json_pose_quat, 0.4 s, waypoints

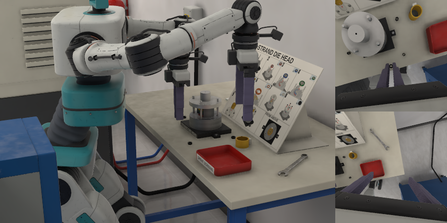R 479 -345 225, 0 0 -100, 0 -100 0, 128. L 317 11 83, 0 0 -100, 19 -98 0, 12. Base. Camera 255 -1767 706, 1 95 -32, 100 -2 -2
{"right": {"position": [0.479, -0.345, 0.225], "rotation": [0.000, -1.000, 0.000, 0.000], "gripper": 0.128}, "left": {"position": [0.317, 0.011, 0.083], "rotation": [0.002, -0.995, -0.098, 0.001], "gripper": 0.012}, "base": [0.000, 0.000, 0.000]}

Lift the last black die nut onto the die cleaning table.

{"right": {"position": [0.480, -0.345, 0.224]}, "left": {"position": [0.316, 0.010, 0.018], "rotation": [0.004, -1.000, 0.022, 0.003], "gripper": 0.000}}
